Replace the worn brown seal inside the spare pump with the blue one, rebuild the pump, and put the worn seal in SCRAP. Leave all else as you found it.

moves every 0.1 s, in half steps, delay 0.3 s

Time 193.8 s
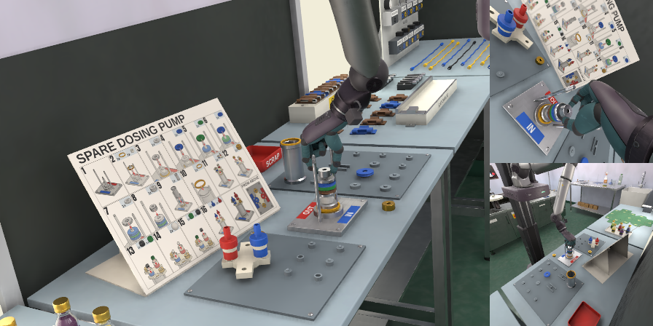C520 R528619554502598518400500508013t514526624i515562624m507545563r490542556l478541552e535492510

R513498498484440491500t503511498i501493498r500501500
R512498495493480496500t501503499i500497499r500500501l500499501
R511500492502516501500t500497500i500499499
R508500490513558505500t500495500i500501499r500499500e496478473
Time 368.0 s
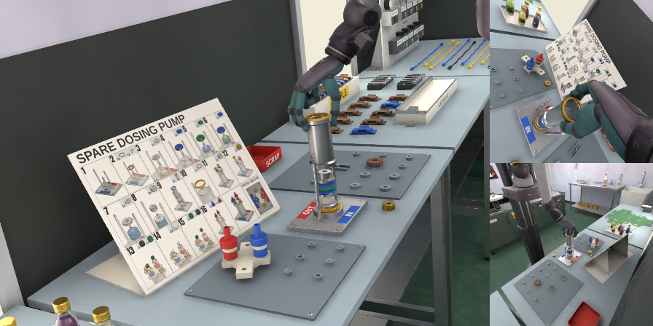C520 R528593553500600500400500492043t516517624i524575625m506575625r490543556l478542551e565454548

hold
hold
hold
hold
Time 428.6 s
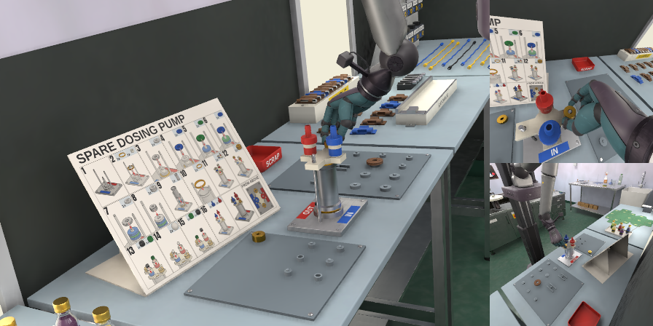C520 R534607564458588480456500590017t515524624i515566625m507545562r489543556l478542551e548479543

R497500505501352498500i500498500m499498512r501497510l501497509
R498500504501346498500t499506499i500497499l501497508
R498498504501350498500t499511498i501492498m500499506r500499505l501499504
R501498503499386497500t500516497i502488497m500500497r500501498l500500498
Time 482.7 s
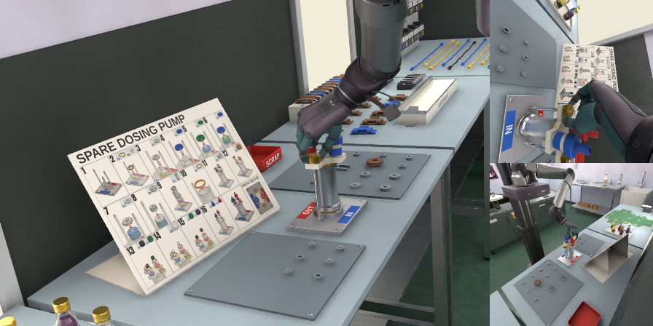C520 R523607542485586548404500470012t514528624i515566625m506544570r490540562l479540555e546512457

R494500503498642499500i501489497m500500497r499501497l500501498
R495500502497642501500
R496502500497644501500i501492498m500500497r500501498l500501498e500526500
R496500503497648501500
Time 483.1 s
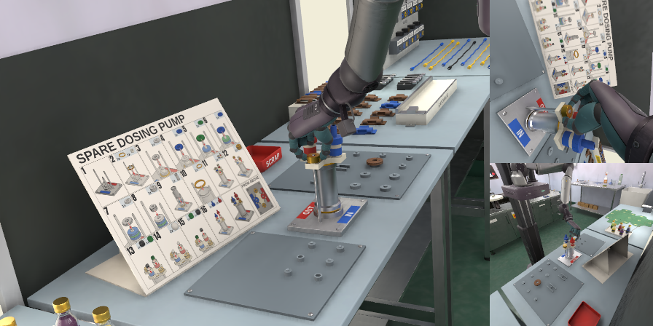C520 R522607543515586549405499531012t515526624i516563624m507544566r491540559l479540553e549501451

R497498505500638500500
R499496506501604498500t505514497i502489497m500501499r499501499l500501500
Rt503509498i501494498r500501500
R501498498501512498500t500502500i500499500m500500501r500500501l500499500
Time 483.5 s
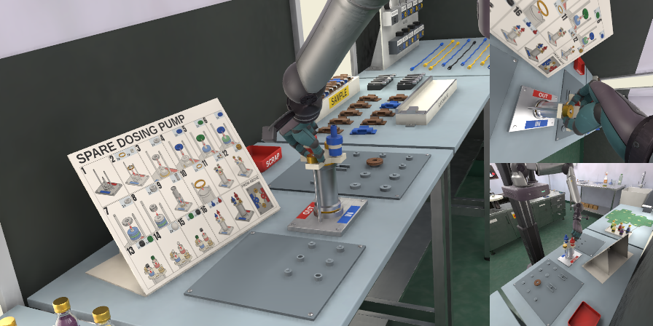C520 R522607543546587518463500593012t513527624i515564625m507544563r490541557l478541551e548503453

R503498495500468500500t500498500i500502500m500499501r500499500l500499500
R505498491500422500500t500497500i500503500
R508498490500388500500
R510498490500370500500
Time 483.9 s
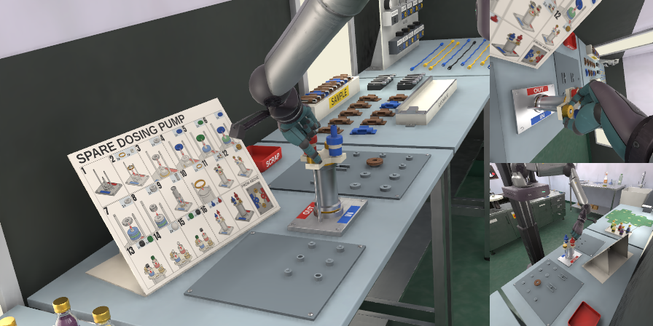C520 R522607543549587509483500599014t513526624i515565625m507544563r490542557l478541551e545505457

R514498492502364501500i500501500m500500501r500500502l501500501
R514498492500362500500t501500500i500502500m500499506r500499504l501498503
R515498492500362500500m500500506l501499505
R517500493497360501500t502505500i500497501m499500509r500500508l500499507
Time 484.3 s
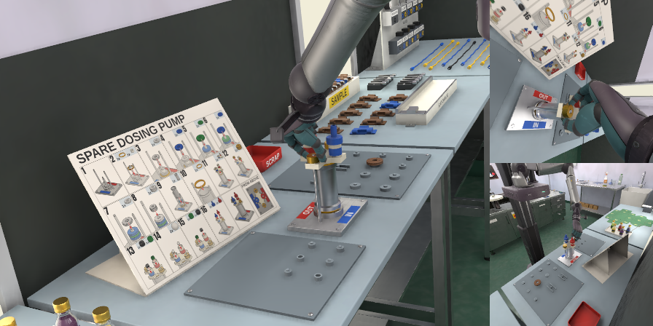C520 R522607543533586538425500566017t513524624i515567625m507544564r490541557l478541551e551500448

R519500494497358501500i500497500r500500506e478606549
R521500495497376501500t501505500i500496500e482616554
R518500496496416500500t500503499e490590543
R511502497496458500500t501507498i501493498m500500498r500500498l501500499e495548527
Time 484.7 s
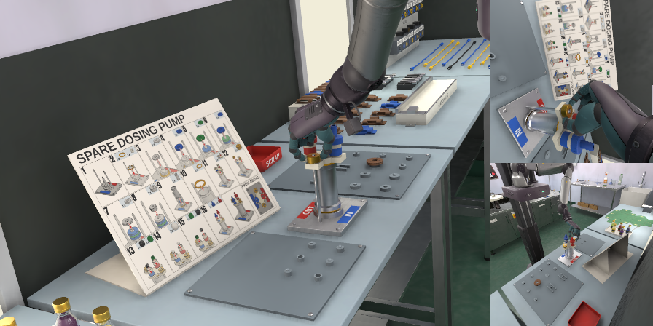C520 R522607543497586551400500494014t515526624i515567625m506543573r490540565l478539559e549507452

R506502497497492501500t501511497i502487496m500500497r500500497l501500497
R501500498499528502500t501511497i502485496m500500497r500500497
R496500500500570500500t501512497m500500497r500500497l501500497
R491498500500606500500t502512497m500500497r500500497e518398451
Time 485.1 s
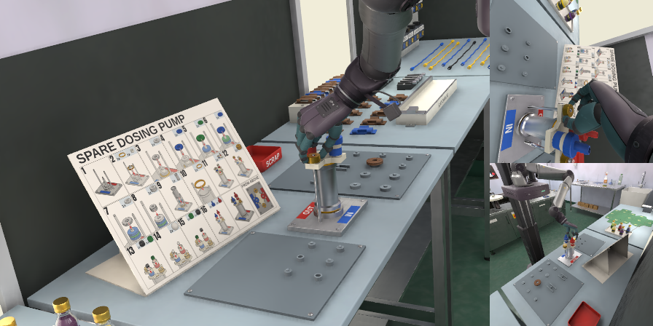C520 R523607542480587546408500460012t515528624i515567625m506543573r490540565l479539559e548518457

R490498501500628500500m500500497r500500497l501501498
R492498502500638500500m500500497r500500497l500500498
R494500503498640499500
R495500502497642501500i501491497m500500497r500501497l500500498
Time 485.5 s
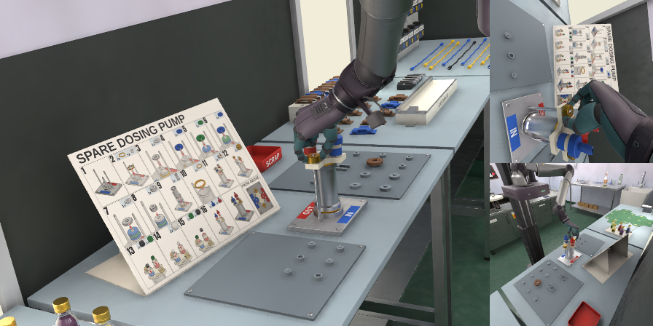C520 R522607542498586550400500496012t514527624i515564625m506543569r490540561l479539555e548509453

R496500503497644501500
R495500504498648499500i501492498m500500497l500501499e474542538
R498500504500634500500t503515497m500501498r499501499l500501499
R498498504501600498500t504516496l500501499
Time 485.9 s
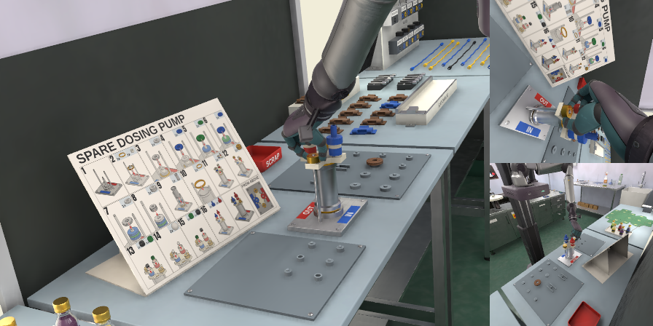C520 R522607543536587534432499573012t514526624i515562624m506543565r490541557l479540552e551502448

R501498503501562498500
Rt505515496m500501499r500502499l500501499
hold
hold
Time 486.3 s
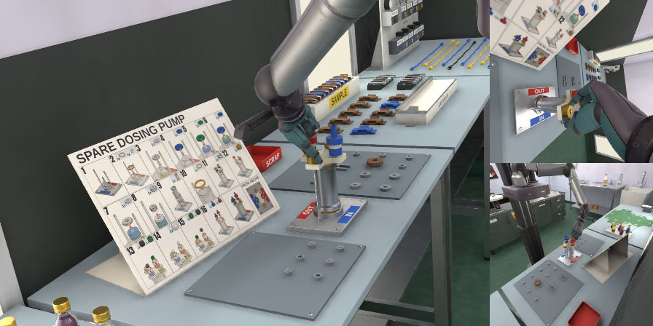C520 R522607543550587508485500599012t513527624i515564625m506544563r490542556l478541551e546507456

hold
hold
hold
hold
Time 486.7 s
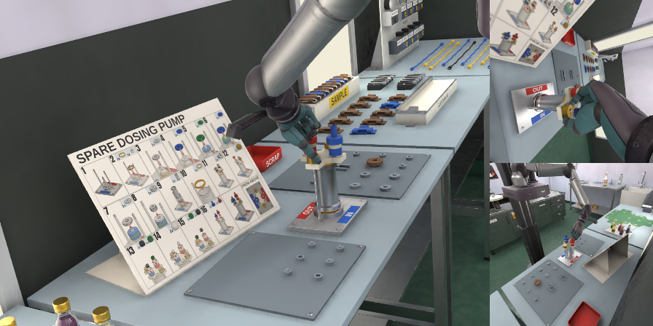C520 R522607543550586505491500600012t514527624i515564625m506545562r490543556l478542551e545507458

hold
hold
hold
hold
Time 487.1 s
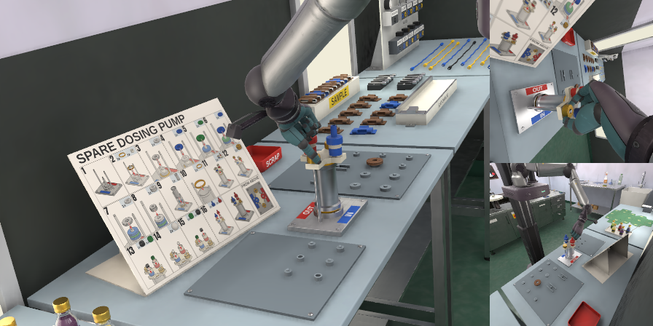C520 R522607543550586505491500600012t514527624i515564625m506545562r490543556l478542551e545507458

hold
hold
hold
hold
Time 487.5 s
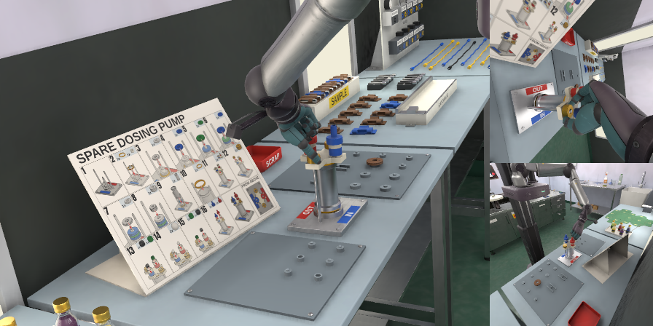C520 R522607543550586505491500600012t514527624i515564625m506545562r490543556l478542551e545507458

R501498498499484502500t503509498i501494498
R500498496499464502500t500501500i500499500
R504498493499426502500t500498500i500502500
R506500489499394502500t500496500i500503500
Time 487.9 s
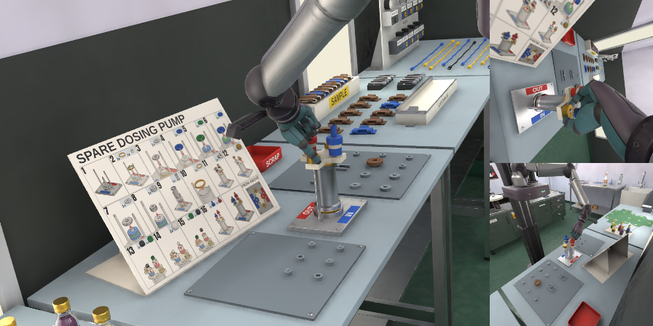C520 R522607543550586505490500600013t514527624i515564625m506545562r490543556l478542551e545507458

R511500488500372500500
R513498489502364501500i500502500
R514496492502362501500i500502500m500499505r500498504l500499504
R514496492502362501500i500502500m500498507l500499503
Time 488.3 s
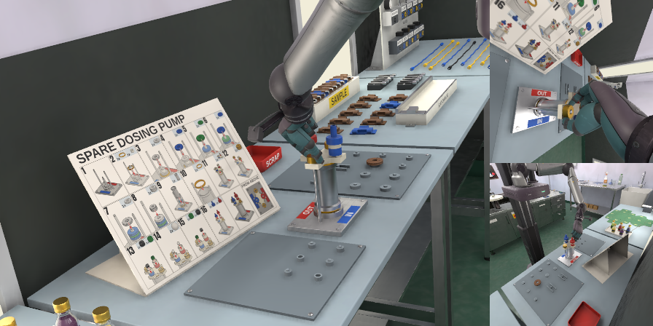C520 R522607543541587528443500582018t514523624i515567625m506545562r490543556l478542551e550502449

R515498492499360502500t501505500i500496500m500499511r500498509l501498508e476544535
R517500493497358501500i500496500r500499507e473588549
R521502495496368500500i500496500e476612557
R520502497496404500500m500500501
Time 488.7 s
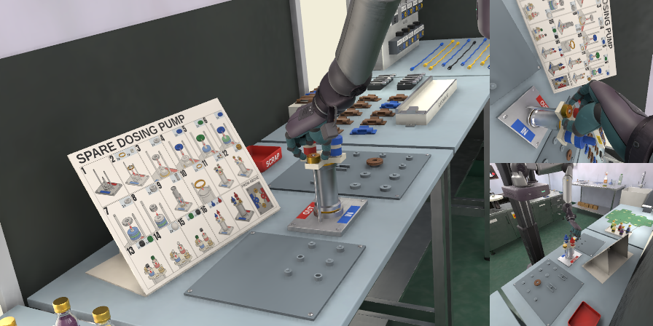C520 R522607543510586551402500520017t514524624i515569625m506543570r490541561l478540555e550501450

R515502497496446500500t501507498i501495498m500500498r500500499l500500499
R508500498497484501500t501511497i502489497m500500497r500500497l500500497
R504500497498516499500t501511497i502487496m500500497l501500497
R496500498500560500500t501511497i502486496m500500497r500500497
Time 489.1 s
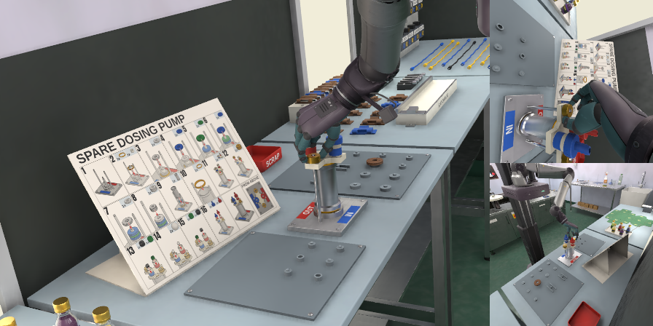C520 R523607542481586547408500462013t515528624i515567625m506543574r490540566l479539559e547516457

R491498500500600500500m500500497r500500497l501501498e519404449
R490498501500626500500m500500497l500500498
R492498502500638500500t502513497m500500497r500500497l500500498
R494500503499642502500i501490497m500500497l500500498
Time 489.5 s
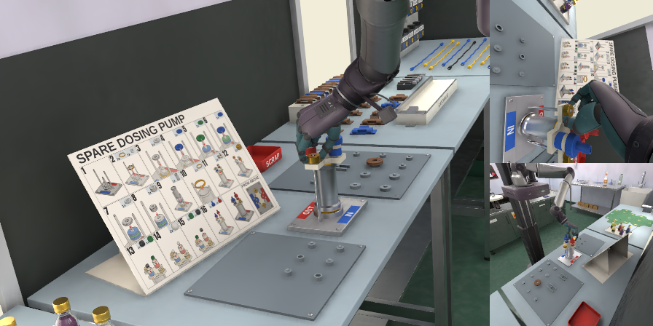C520 R522607542492586550401500483011t515528624i516565625m506544569r490540562l479539556e547509454

R495500502497642501500i501491498m500500497r500501497l500501498
R494502499497644501500
R495500502497646501500m500501498l500501498e475536537
R496500503498638499500t503515496m500501498r500501498
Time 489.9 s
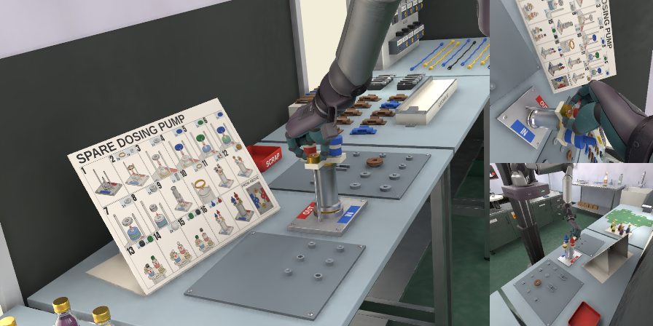C520 R522607543527586542417499555012t515526624i516562624m507544566r490541559l479540553e551500448

R498498504501608498500t505515496l500501499
Rt504510498i501494499r500501500
R501498498500516500500t500502500i500499500m500500501r500500501l500500501
R501498494500472500500t500498500i500501500r500499501
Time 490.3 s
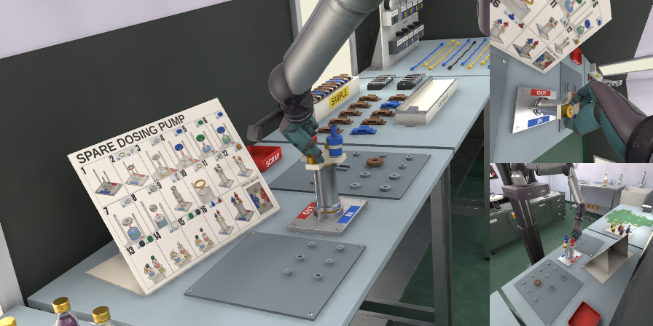C520 R522607543548587512475500597012t513527624i515563625m507545563r490542556l478541551e547505455

R503500490499428502500t500497500i500503500
R506500489500392500500t500497500
R510498490500372500500
R514498492500364500500t500499500
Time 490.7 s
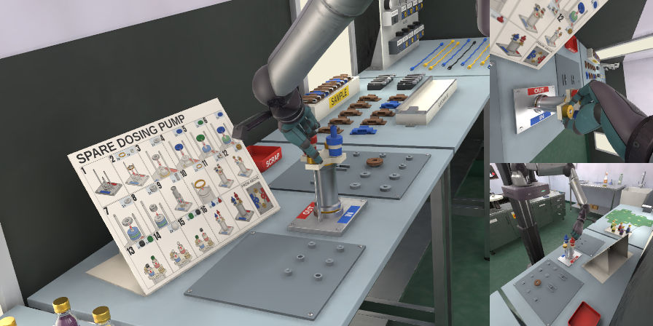C520 R522607543548587515470500595015t513525624i515566625m507545564r490541557l478541552e548504454

R514496492500362500500t501500500i500501500m500499503r500500502l500500502
R515498492499360502500i500502500m500500506r500499504e492526511
R515498492499360502500t502505500i500497500m500499510r500499508l501498507
R519500494497362501500
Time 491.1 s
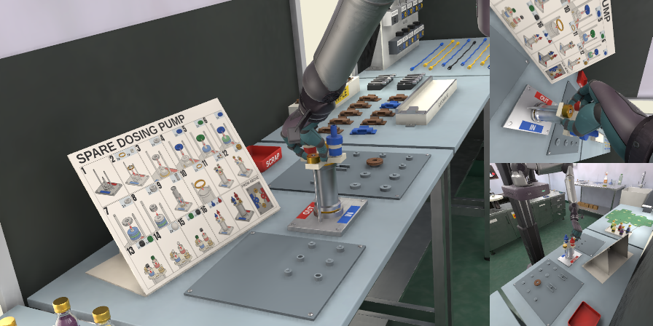C520 R522607543531586540420500560018t513523624i515567625m507545564r490541557l478541552e551501448

R521500495497374501500t501505500
R518502496496410500500m500501500e487592545
Rt501508498i501493498m500500497r500501498l500500498
R508502498497488501500t501512497i502486496r500500497
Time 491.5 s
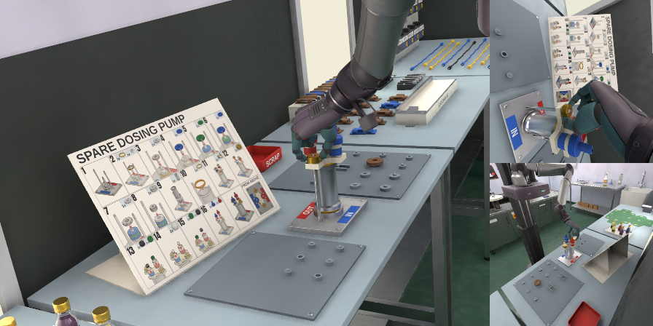C520 R522607542489586550402500479013t515526624i515566625m507543574r491540566l479539559e549512453

R503500499500520500500m500500497l501500497
R496500500500562500500t502512497i503484495m500500497r500500497l501501497
R491498500500600500500m500500497e515398451
R490498501500626500500i502486496m500500497r500500497l500500498
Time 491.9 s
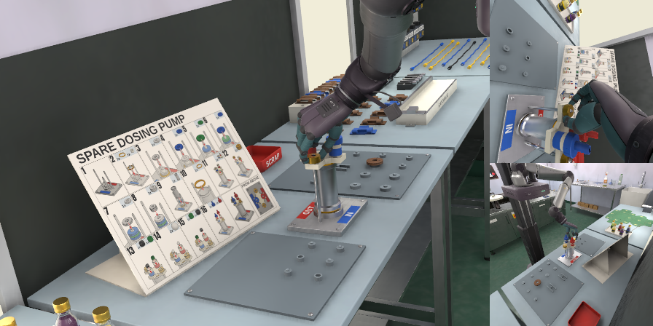C520 R523607542481586547407500462011t514529624i515566625m507543571r491540563l479539557e548518456

R493500501500636500500t502514496m500500497r499500497l500500498
R495500502499640502500
R495500502497640501500m500500497r500501497l500501498
R496500503497642501500
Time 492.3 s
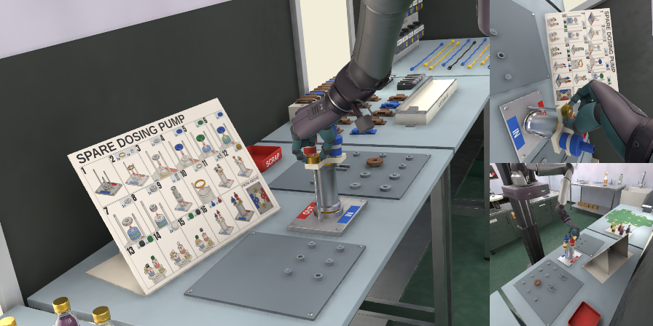C520 R522607543510586550402499520012t514527624i516563624m507544567r490540560l479540554e550503450

R495500504498646499500e475538537
R497500505498640499500t504516496i501490497m500501498r499501499l500501499
R498498504501608498500
R504498502501564498500t504511498i501493498r500501500
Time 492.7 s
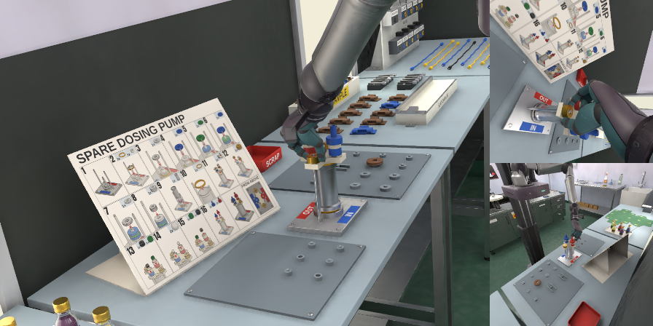C520 R522607543538587532436499577012t513526624i516563624m507544565r490541557l479541552e551501448

R503498499500516500500t501502500i501498500m500499501r501500500l500499500
R503498495500472500500t500498500i501501500r501499500
R505500491500426500500t500496500i500503500
R508500490500392500500
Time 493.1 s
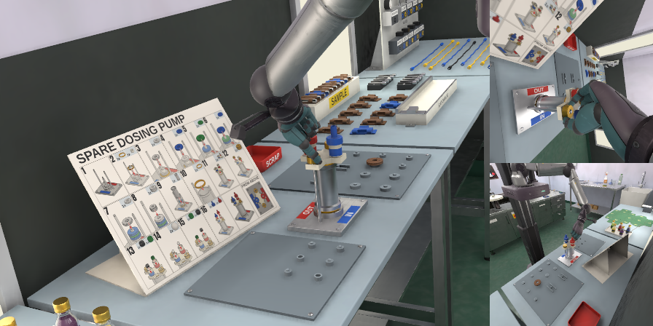C520 R522607543550586508485500599013t513527624i516564625m507545563r490542557l478542551e546506456

R510500490500372500500
R514498492500364500500
R513496493500360500500m500500502r500500502l501500502
R515498492499360502500t501500500i500502500m500500506r499499504l501499503e484514521
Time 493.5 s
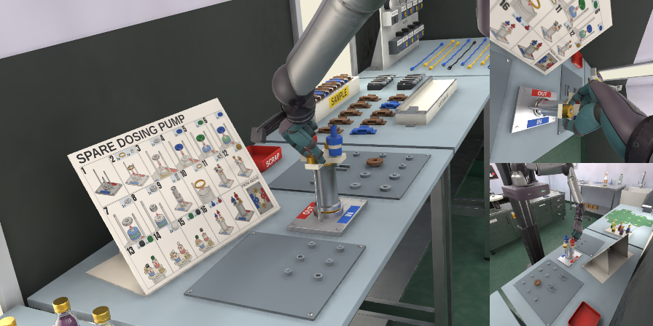C520 R522608543540586530440500580017t513523624i516567625m507543564r491541557l478541551e551502449

R517498493499360502500t502506500i499498501m499500510r499500509l501499508e480560532
R519500494497358501500e477600547
R521500495498374499500t501505500e481614556
R518502496496412500500t501504499i501498499m500500501r500500501l500500501
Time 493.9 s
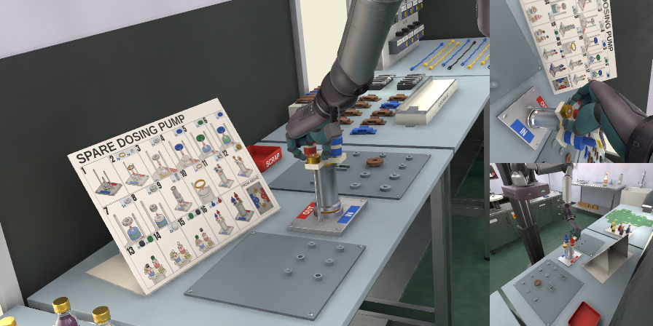C520 R522607543508586551401500516017t514524624i515568625m507543570r490540562l479539555e550503450

Rt501508498i501494498m500500498r500500498l500500498
R508500498497490501500t501512497i502487496m500500497r500500497
R501500498500524500500i502486496m500500497r500500497l501500497
R496500500500566500500t502513497i502485496m500500497r500500497e509432466
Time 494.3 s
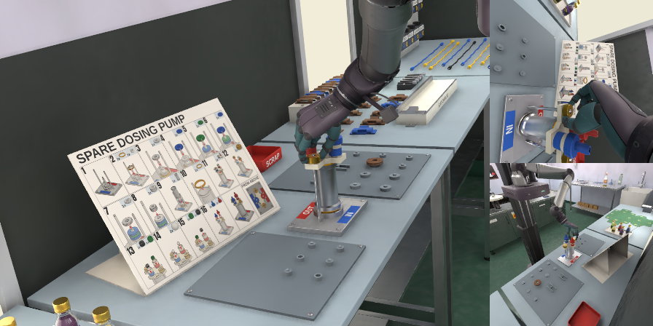C520 R523607542481586546408500461012t515528624i515567625m506543574r490540565l479539559e547517457

R493498501500602500500m500500497r500500497l501500498
R492498502500626500500i501487496m500500497r500500497l500500498
R491500504500636500500t503515496m500500497r500500497l500500498
R494500503500640500500
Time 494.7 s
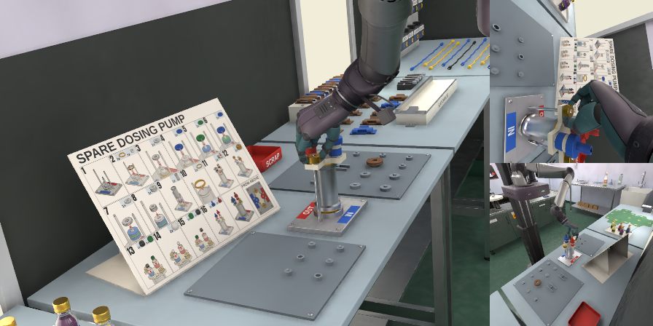C520 R522607542493586550401500486011t514528624i516565625m506543570r490540562l479539556e548509453

R495500502497640501500i502490497m500500497r500501497l500501498
R495500502497642501500e505534496
R494500503497646501500i501491498m500500497l500501498
R495500504500636500500
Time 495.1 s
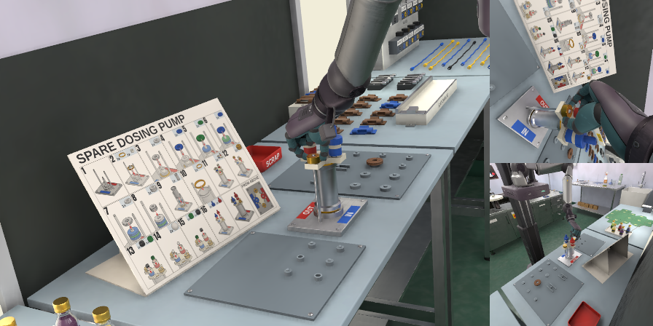C520 R522607543528586542418499557011t515527625i516563624m506543566r490540559l479540553e551500448

R498500504501602498500m500501498r500501499l500501499
R499500502501566498500
hold
Rt505515496m500501500r499501499
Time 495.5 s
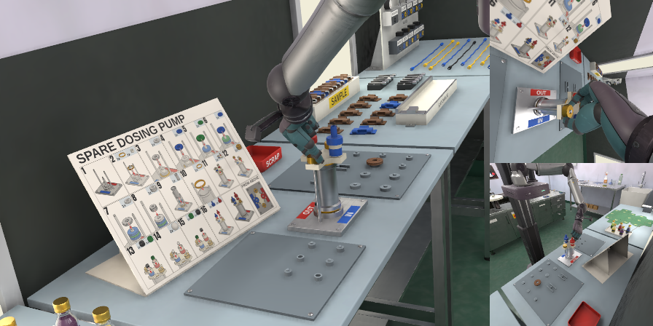C520 R522607543548587512477500597012t513527624i515564625m506544563r490541557l478541552e548507454

hold
hold
Rt504513497i502490497r500501500
Rt503511498i501492498
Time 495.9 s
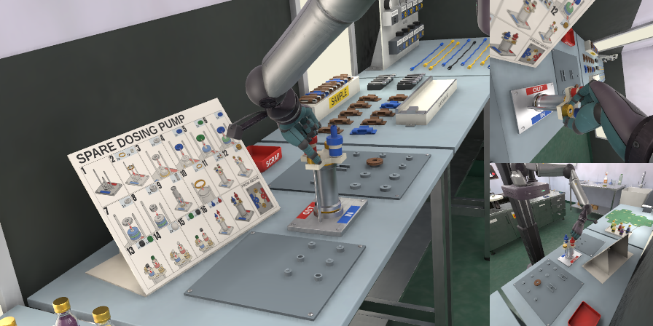C520 R522607543550586505491499600012t514528624i515564625m506545563r490542556l478541551e546508457

R500500500499488502500t501504499i500496499
R501500498499468502500t500499500i500501500r500499500
R503500495499434502500t500497500i500503500
R505500491500400500500t500496500i500504500
R508500489500376500500
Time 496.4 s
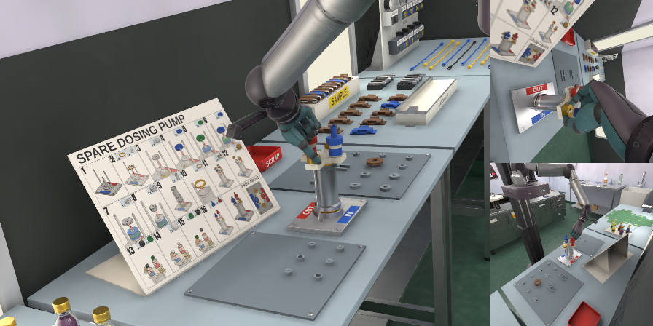C520 R522607543550586506488500599013t514527625i515565625m506545563r490543556l478542551e546508456

R512498491500364500500
R513496493502360501500t501499500i500501500m500499505r500498502l500499503
R515496494502360501500t501500500m500499506r500499506e484492521
R515498492499360502500t501506500i500496500m500499510r500499509l501498508e476534535
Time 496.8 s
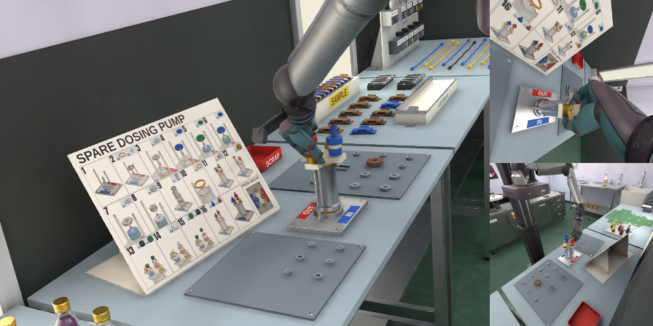C520 R522608543540586530439500579019t514523624i515569625m506545563r490542556l478542551e551502448

R518500492497358501500
R520500493496362498500t500501500i500496500r500500504
R520500493496394500500t500503499l500500501
R516502495496436500500t501508498i501495499m500500499r500500499l500500498
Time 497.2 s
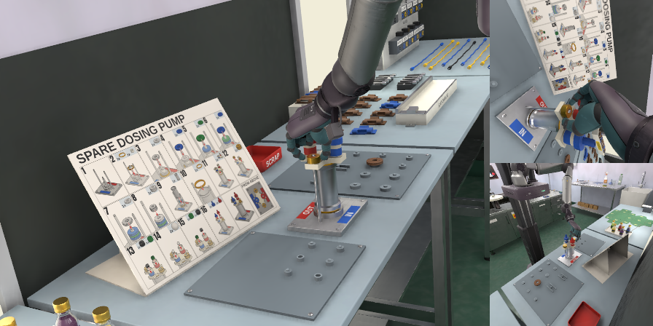C520 R522607543507586551401500514016t515525625i515568625m506543571r490540564l479539557e549504452

R511502497497476501500t501513497i502490497m500500497r500500497
R505500498498508499500t502513497i502487496l501500497e504496493
R498500499500552500500t502513497i502485496m500500497r500500497
R494500499500592500500m500500497r500500497l501501497
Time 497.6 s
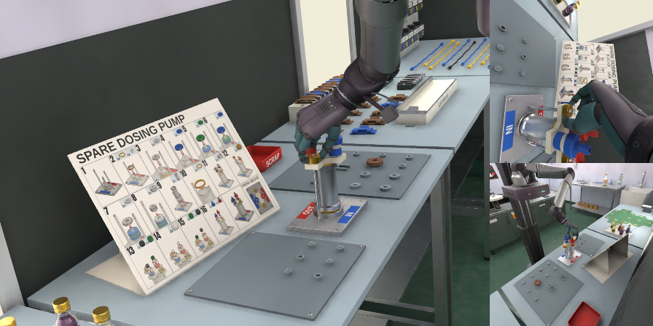C520 R523607542481586547407500463013t515527624i515567625m506544573r490540566l479539559e546514458

R490498501500622500500i502486496m500500497r500500497
R492500502500636500500t503514496m500500497r500500497l500500498
R494500503500640500500t502515496i501488497m500500497r500501497l500500498
R495500502497642501500
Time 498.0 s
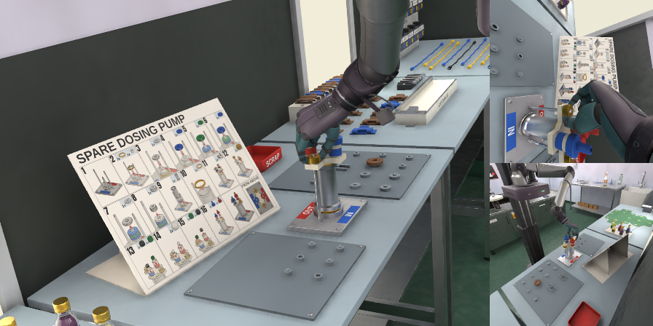C520 R522607542494586550401500489011t514528624i516565625m507544569r490540561l479540555e548505454

R494502499497642501500i501491497m500500497r500501498l500501498e509526487
R493500501497646501500
R494498506500642500500t504513497i501492498m500501498r500501498
R497498505503614499500t506514496i502490497l500501499
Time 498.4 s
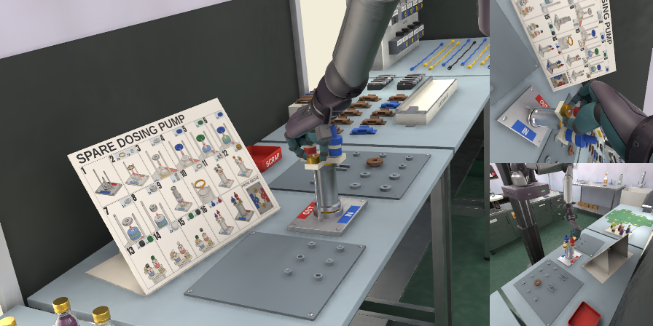C520 R522607543526586544415499552011t514527624i515562625m507544566r490541558l479540553e551500449

R501498503501574498500t505512497i501492498
R506500501501526498500t501505499i500497499r500500501
R506500497500482500500t498499500i500501500m500499501r500499501l500499501
R508500493500434500500t498497500i500503500
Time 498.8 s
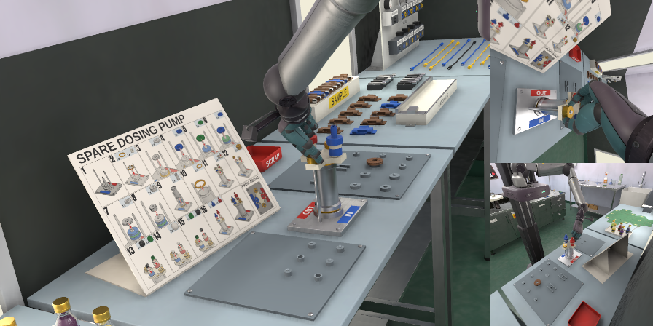C520 R521607543548587511478500598012t513527624i515564625m507545563r490542556l478541551e546506456

R509500491500396500500t498497500i500503500
R510500490500374500500
R512498491500364500500i500502500
R513498493500362500500t501498500m500500503r500500502l501500502
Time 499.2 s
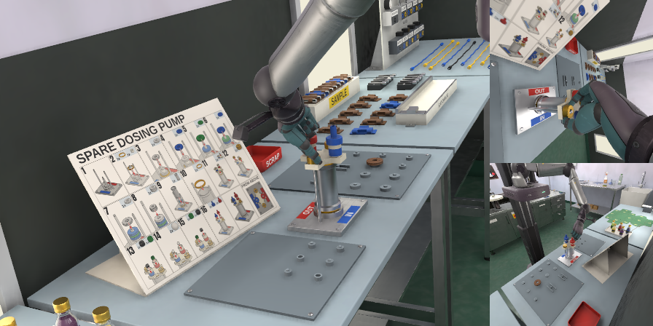C520 R522607543548587514473499596015t513525624i515566625m507544564r490541557l478541552e547505454

R514496492500360500500t502499500m500500506l500500503
R515498492500360500500t503506500i500498501m499500510r500499508l501499507e481550531
R517500493499358502500e478594545
R519500494497366501500i500497501m500500504e479616555
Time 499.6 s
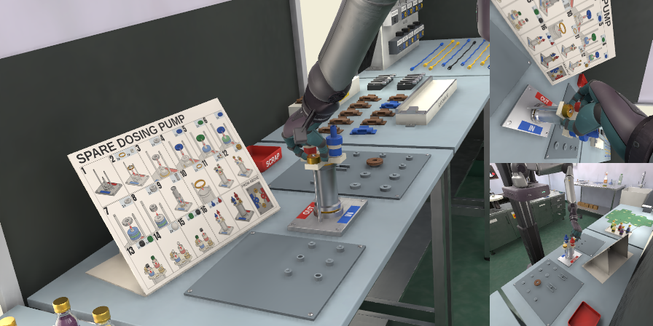C520 R522607543524586545412500547018t512523624i515569625m507544566r491541558l478540553e551501449

R519502494496402500500t501503499i500498499e487600550
Rt501508498i501494498m500500498r499501499l500500499
R507502499497484501500t500509498i501493498m500500497r500500497l500500497
R500500500498514499500t501510498i502490498m500500497r500500497
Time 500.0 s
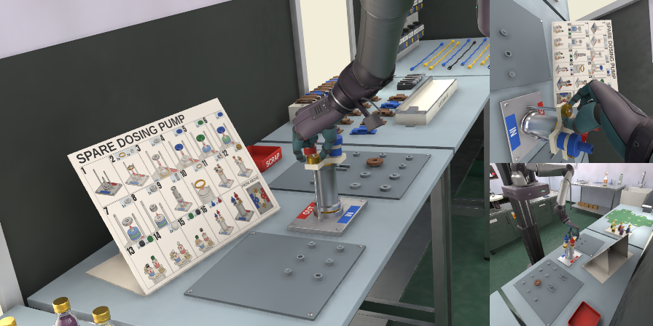C520 R522607542487586550403500474014t515526625i515567626m506543574r491540565l479539559e548515455

R495500502500558500500t502509498i502489498m500500497r500500497l500500497
R490500501500596500500t502511497i501488497m500500497r500500497e515408456
R490500501500622500500t502513497i501488497m500500497r500500497l501501498
R493502505500634500500t502516496m500500497r500500497l501501498
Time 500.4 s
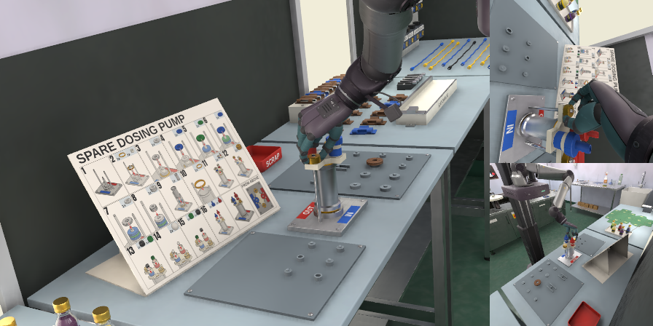C520 R523607542483587547406500465011t514529624i515567625m506543571r490540563l479539557e548514456

R493500505500638500500
R494500506500640500500m500500497r500501498l500500498
R494500506498642499500
R495500509498646499500m500500497r499501498l500501498e484546525
